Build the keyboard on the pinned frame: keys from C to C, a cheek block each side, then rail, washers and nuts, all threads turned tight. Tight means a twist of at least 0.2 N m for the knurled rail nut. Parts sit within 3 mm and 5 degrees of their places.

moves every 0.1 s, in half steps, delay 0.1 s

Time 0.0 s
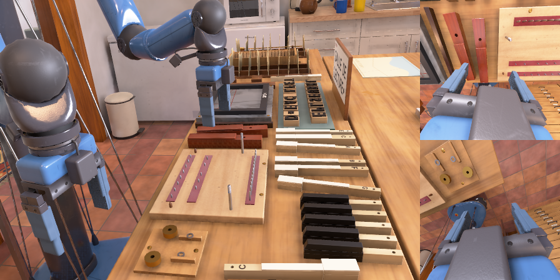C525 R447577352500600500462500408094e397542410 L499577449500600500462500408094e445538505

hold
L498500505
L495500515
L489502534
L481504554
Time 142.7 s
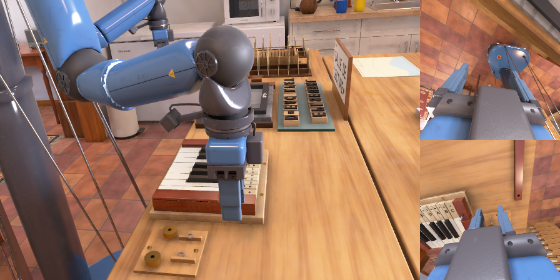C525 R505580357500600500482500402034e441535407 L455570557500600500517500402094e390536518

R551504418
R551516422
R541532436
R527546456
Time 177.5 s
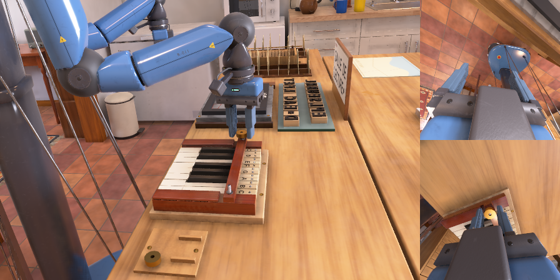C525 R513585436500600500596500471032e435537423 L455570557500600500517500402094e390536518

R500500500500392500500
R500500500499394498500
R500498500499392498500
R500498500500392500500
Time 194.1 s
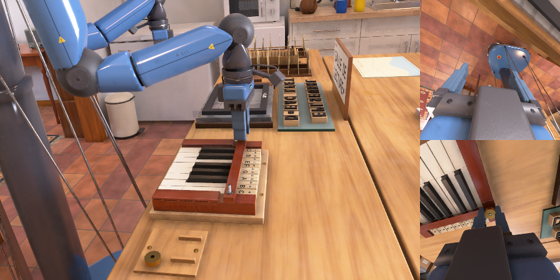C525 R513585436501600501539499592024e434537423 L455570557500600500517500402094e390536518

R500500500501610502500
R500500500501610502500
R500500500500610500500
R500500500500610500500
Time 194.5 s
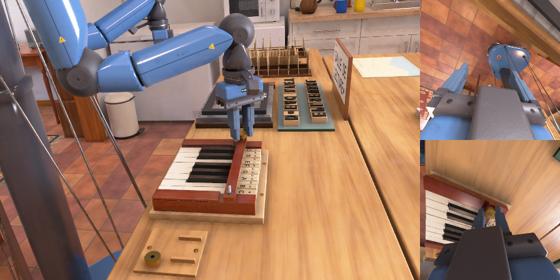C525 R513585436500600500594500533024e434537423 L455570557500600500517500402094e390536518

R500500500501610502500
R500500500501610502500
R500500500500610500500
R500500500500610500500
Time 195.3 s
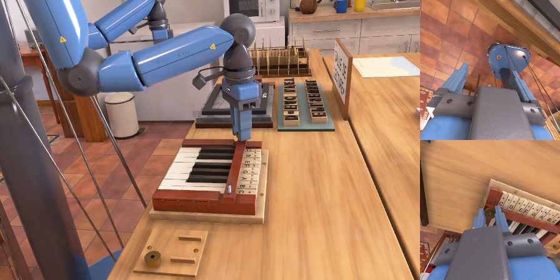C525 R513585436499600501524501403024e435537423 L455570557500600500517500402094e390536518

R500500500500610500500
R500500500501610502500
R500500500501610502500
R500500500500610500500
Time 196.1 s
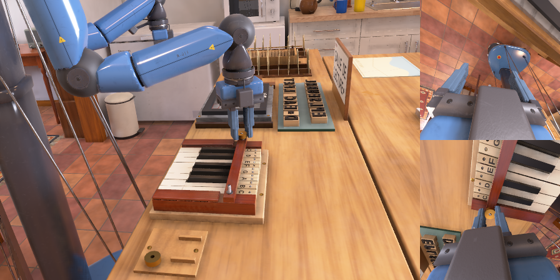C525 R513585436500600501401500486024e434537423 L455570557500600500517500402094e390536518

R500498500501610502500
R500498500501610502500
R500498500501610502500
R500498500501604502510
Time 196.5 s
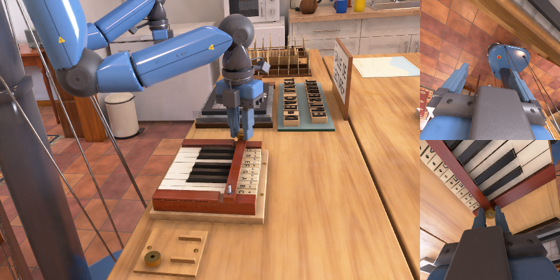C525 R513585436501600501423500564024e434537423 L455570557500600500517500402094e390536518

R500498500500564500508
R500498500500522500500
hold
R500500500500492500500
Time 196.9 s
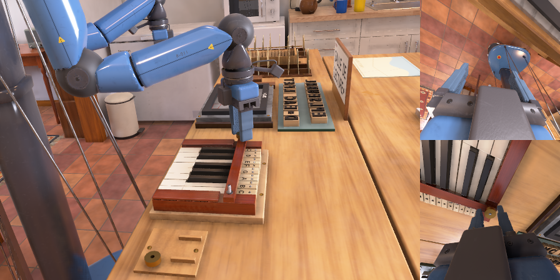C525 R513585436501600501463499593032e434537423 L455570557500600500517500402094e390536518

R500500500500454500500
R500500500500412500500
R500500500500394500500
R500500500500390500500
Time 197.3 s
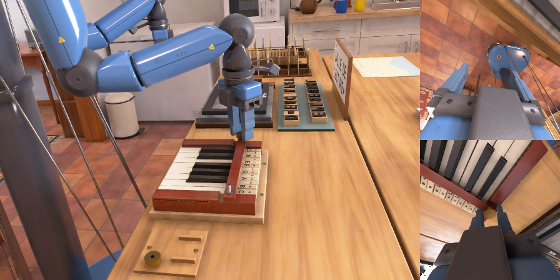C525 R513585436501600501434499575032e434537423 L455570557500600500517500402094e390536518

R498500501499390498500
R498500501499390498500
R499500498500390500500
R500498500500390500500
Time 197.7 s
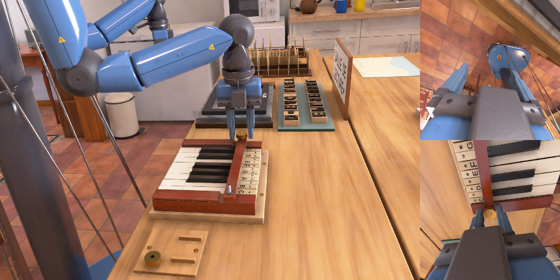C525 R513585436500600501400500502032e434537423 L455570557500600500517500402094e390536518

R500498500500390500500
R500500500500390500500
R500500500500390500500
R500500500499390498500
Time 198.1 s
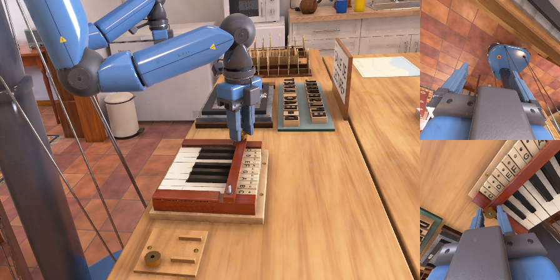C525 R513585436499600501432500427032e435537423 L455570557500600500517500402094e390536518

R500500500499390498500
R500500500500390500500
R500498500500390500500
R500498500500390500500
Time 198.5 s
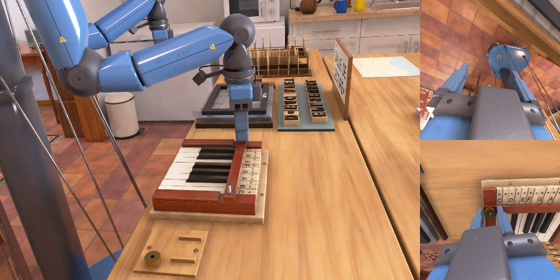C525 R513585436500600500508500400032e435537423 L455570557500600500517500402094e390536518

R499500498500390500500
R500500500500390500500
R500500500500390500500
R500500500499390498500
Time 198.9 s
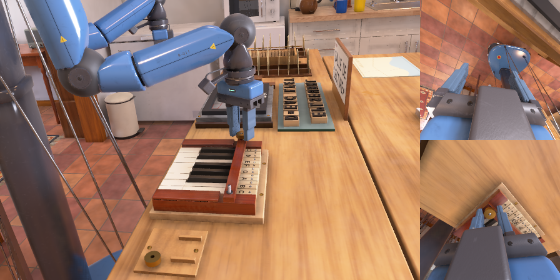C525 R513585436499600500579501439032e435537423 L455570557500600500517500402094e390536518

R500500500501390497500
R498500501500390500500
R500498500500390500500
R500498500500390500500
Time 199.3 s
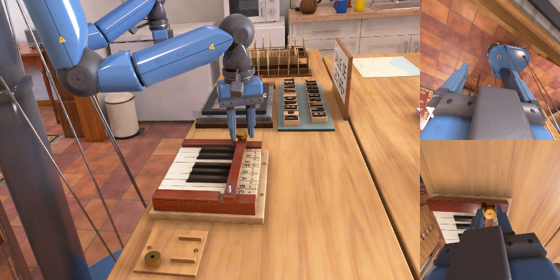C525 R513585436500600500598500518032e434537423 L455570557500600500517500402094e390536518

R500500500499390498500
R500500500499390498500
R500500500500390500500
R500500500500398500500
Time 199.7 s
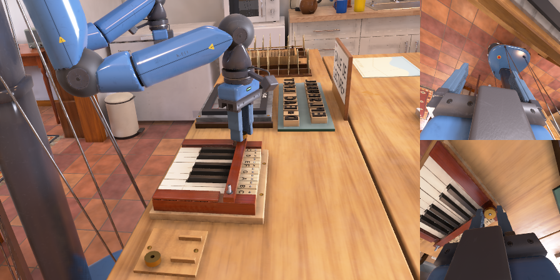C525 R513585436501600500553499585032e434537423 L455570557500600500517500402094e390536518

R500500500500436500500
R500498500500476500500
hold
R500500500500500500481
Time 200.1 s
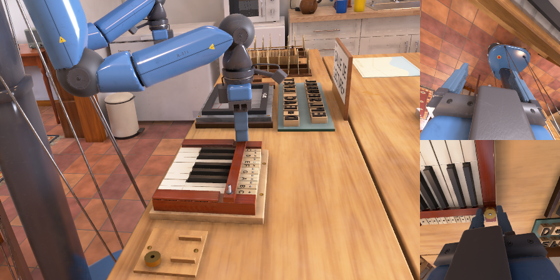C525 R513585436500600500506500600032e434537423 L455570557500600500517500402094e390536518

hold
hold
hold
hold
hold
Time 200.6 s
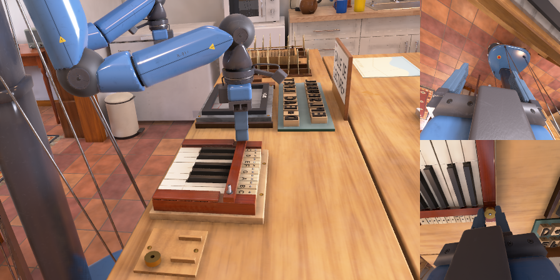C525 R513585436500600500506500600025e434537423 L455570557500600500517500402094e390536518

hold
hold
R500500500500546500500
R500500500500592500500
R500500500500608500500
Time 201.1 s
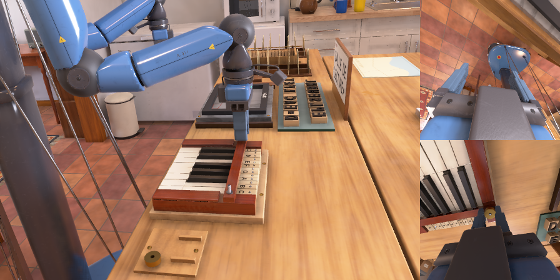C525 R513585436500600500530500596025e434537423 L455570557500600500517500402094e390536518

R500500500500608500500
R500500500500608500500
R500500500500608500500
R500500500500608500500
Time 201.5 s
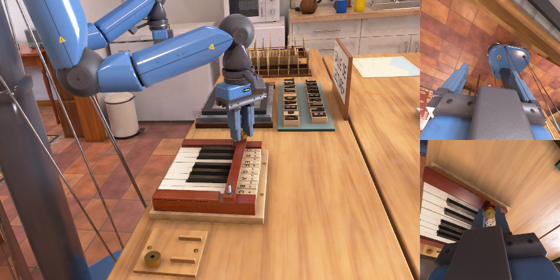C525 R513585435500600500590500544025e434537423 L455570557500600500517500402094e390536518

R500500500501608502500
R500500500501608502500
R500500500500608500500
R501500502500608500500
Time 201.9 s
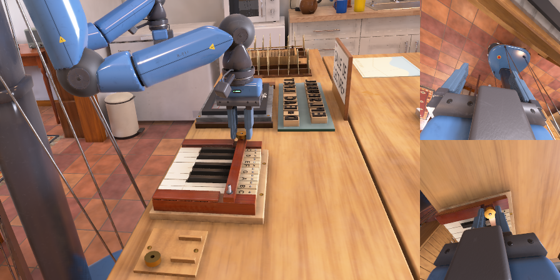C525 R513585435500600500594500465025e434537423 L455570557500600500517500402094e390536518

R501500502501610502500
R501500502501610502500
R500500500500608500500
R500500500500608500500
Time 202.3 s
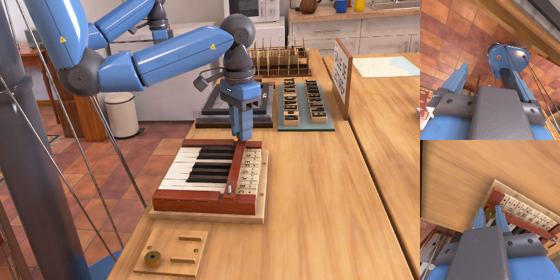C525 R513585436499600500538500407024e435537423 L455570557500600500517500402094e390536518

R500500500501608502500
R500500500501610502500
R498500501500610500500
R498500501500610500500
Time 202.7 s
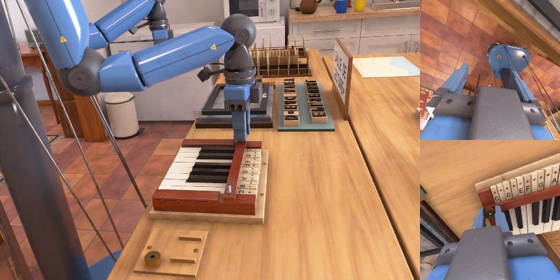C525 R513585436499600501459500409025e435537423 L455570557500600500517500402094e390536518

R500500500500604500500
R500500500500566500500
R500500500
hold
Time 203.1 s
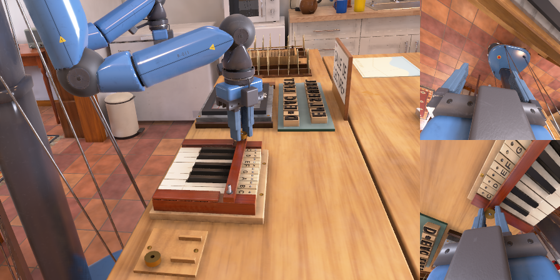C525 R513585436500600501415500447024e434537423 L455570557500600500517500402094e390536518

R500500500500502500500
hold
R500500500500508500500
R500500500500534500500
R500500500500564500500
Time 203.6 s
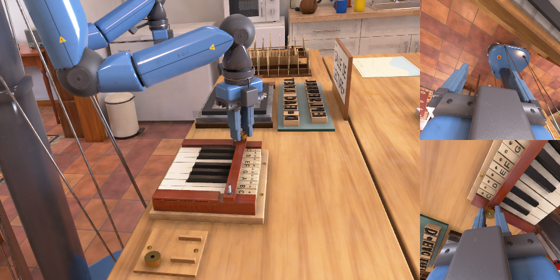C525 R513585436500600501413500450024e434537423 L455570557500600500517500402094e390536518

R500500500500578500500
R500500500500580500500
R500500500500578500500
R500500500500572500500
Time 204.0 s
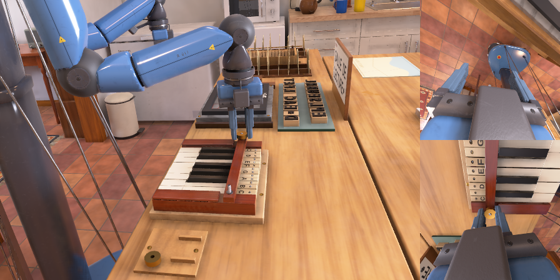C525 R513585436500600501400500505025e434537423 L455570557500600500517500402094e390536518

R500498500500546500500
hold
hold
hold
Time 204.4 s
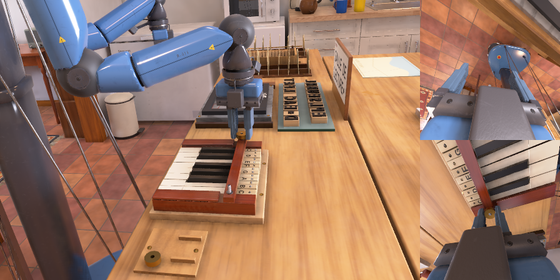C525 R513585436500600501405500531024e434537423 L455570557500600500517500402094e390536518

R499498498500502500510
R499498498500502500508
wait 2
R500500500
hold
R500494500
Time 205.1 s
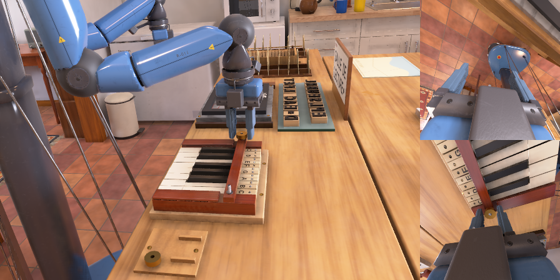C525 R513585436500600501405500532032e434537423 L455570557500600500517500402094e390536518

R500484500
R495478493500496500503
R488476479500490500500
R481480464500486500500
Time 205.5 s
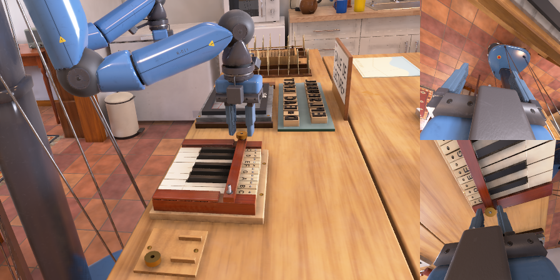C525 R512582435500600501405500531032e434537422 L455570557500600500517500402094e390536518

R478490457500486500500
R475496449500484500500
R472498440500480500500
R463500428500476500500
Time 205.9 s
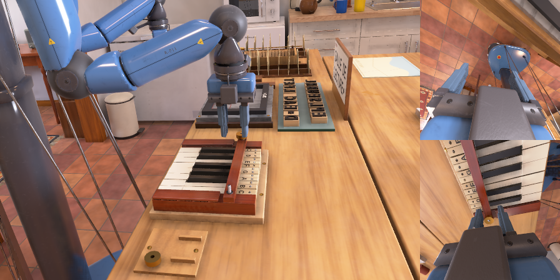C525 R508580426501600501402500520035e429537421 L455570557500600500517500402094e390536518

R457500416498470501500
R453500406498468501500
R452500402498466501500
R452500402498466501500
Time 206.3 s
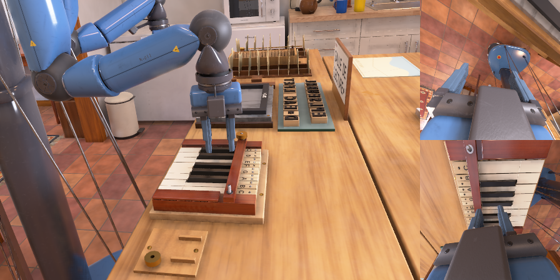C525 R499580408500600502400500499035e421537421 L455570557500600500517500402094e390536518

R452500402498466501500
R452500402498466501500
R452500402498466501500
R452500402498466501500
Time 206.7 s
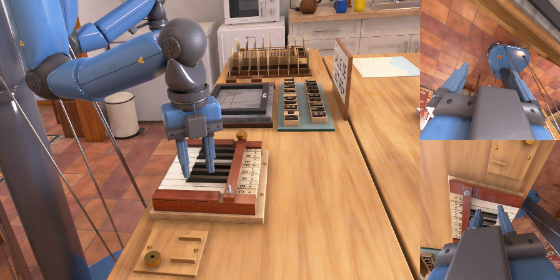C525 R488580387500600501404501473035e419537423 L455570557500600500517500402094e390536518

R452500402498466501500
R456504407498468501500
R458510413498470501500
R465524426498470501500
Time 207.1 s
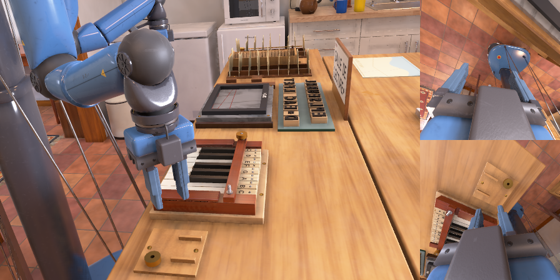C525 R477580367500600501414501450035e422537422 L455570557500600500517500402094e390536518

R473538444498468501500
R483542466498472501500
R494534483498482501500
R499520496498492501500
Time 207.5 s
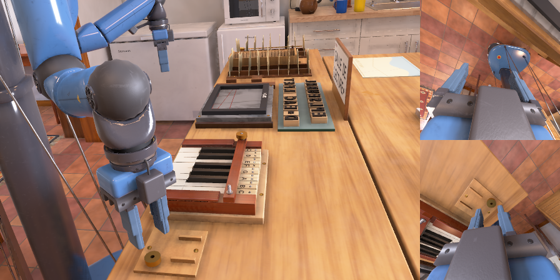C525 R471587354500600501427501432035e425537419 L455570557500600500517500402094e390536518

hold
hold
hold
hold
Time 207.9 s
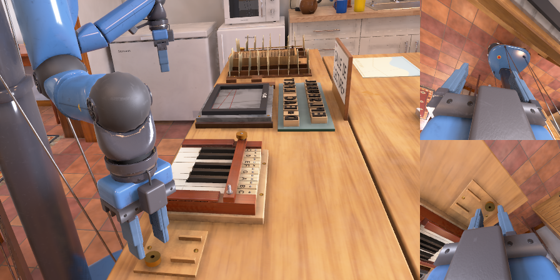C525 R470590354500600500430500429035e425537419 L455570557500600500517500402094e390536518

R502508499
R502518499
R500522500
R500522500
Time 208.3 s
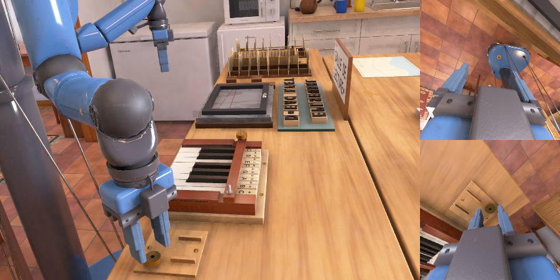C525 R471592354500600500430500429035e425537419 L455570557500600500517500402094e390536518

R500520500
R500514500500498500484
R500508500
hold
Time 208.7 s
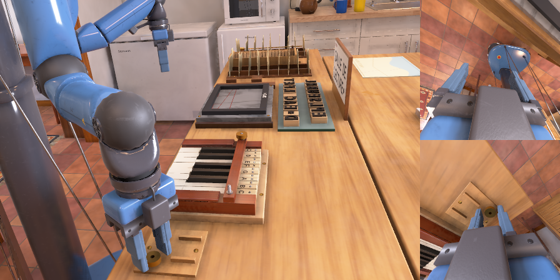C525 R471596354500600501430500429035e425537419 L455570557500600500517500402094e390536518

hold
hold
hold
R500498500
R500490500
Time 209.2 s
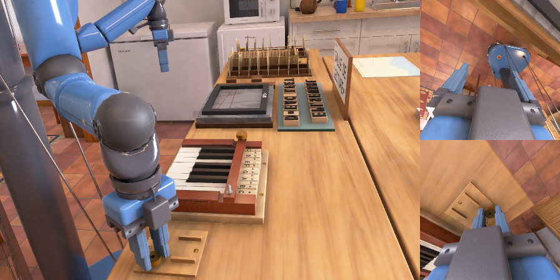C525 R471596354500600500430500428025e425537419 L455570557500600500517500402094e390536518

R500476500
R500458500
R501442502
R510434509500490500500
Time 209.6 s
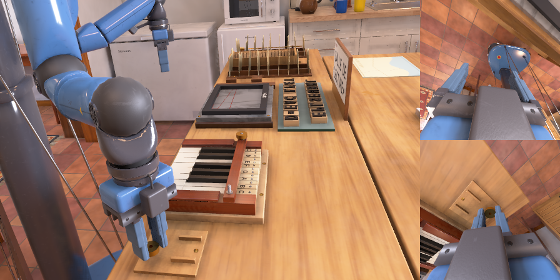C525 R471590354500600500430500428025e425537419 L455570557500600500517500402094e390536518

R522434520500474500500
R534454530500446500500
R544478539500420500500
R550494546500410500500
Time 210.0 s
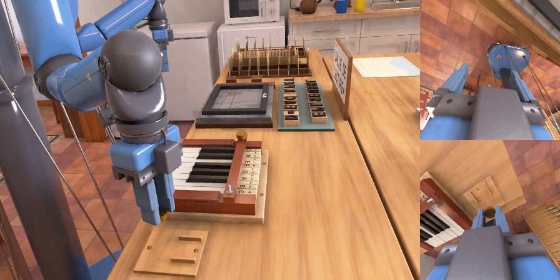C525 R477578359500600500455500411025e426537418 L455570557500600500517500402094e390536518

R556498548500408500500
R556500550500406500500
R556500550500408500500
R550498544500420500500
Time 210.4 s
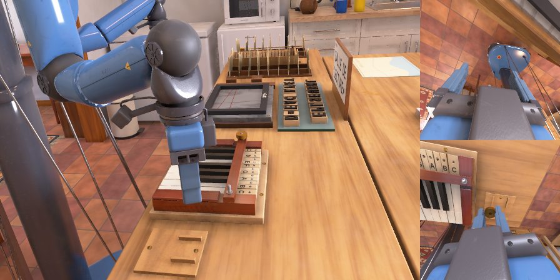C525 R489578369500600499524499403025e427537418 L455570557500600500517500402094e390536518

R541498536502434499500
R532500529502452499500
R528500524500464500500
R525502523500464500500
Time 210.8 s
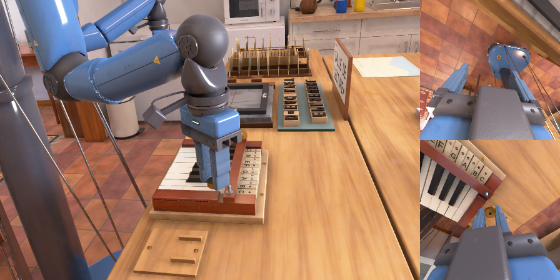C525 R498578377500600499564500423025e430537417 L455570557500600500517500402094e390536518

R523504522500460500500
R519506517500456500500
R513506512500456500500
R506504506501474497500
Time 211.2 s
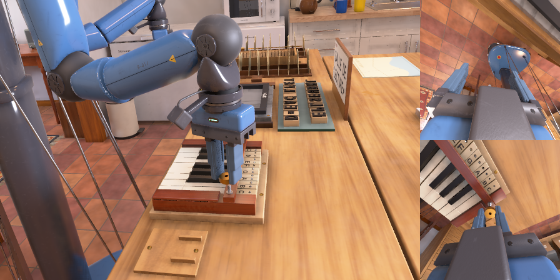C525 R502579381500600499585500447025e432537416 L455570557500600500517500402094e390536518

R503500501501492497500
hold
hold
R498504501501500502500
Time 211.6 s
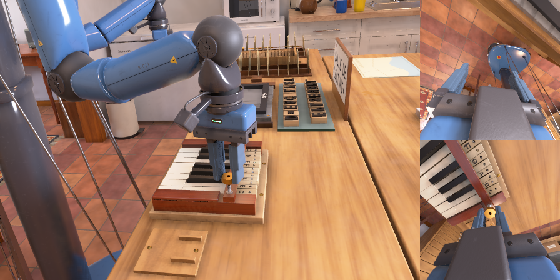C525 R503579381501600500589499454025e432537416 L455570557500600500517500402094e390536518

R498510501
R500512500
R500512500
R500514500
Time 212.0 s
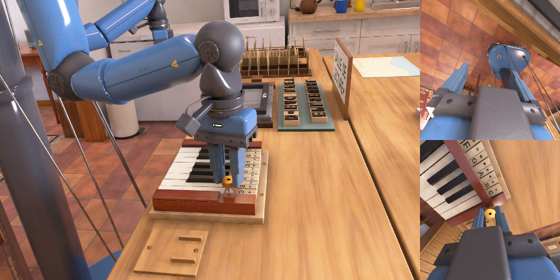C525 R503581381500600500589500454025e432537416 L455570557500600500517500402094e390536518

R500514500
R498508501
hold
hold
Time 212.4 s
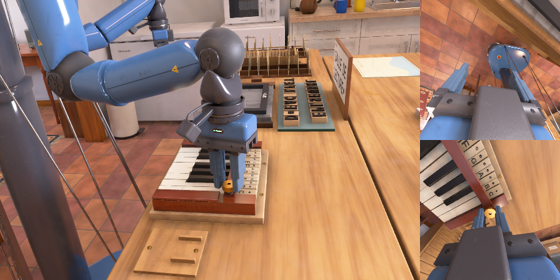C525 R503583382500600500589500454025e432537417 L455570557500600500517500402094e390536518

R500500500498546501500
R500500500498590501500
R500500500500606500500
R500500500500606500500
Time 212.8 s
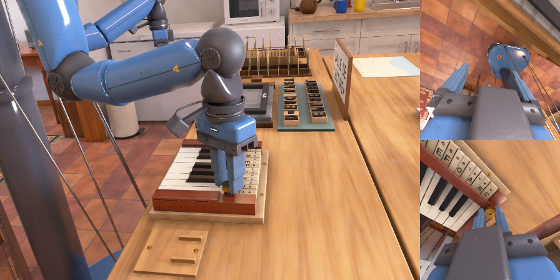C525 R503583382499600500561500421025e432537417 L455570557500600500517500402094e390536518

R500500500500608500500
R498500501500608500500
R498500501500608500500
R498500501500608500500
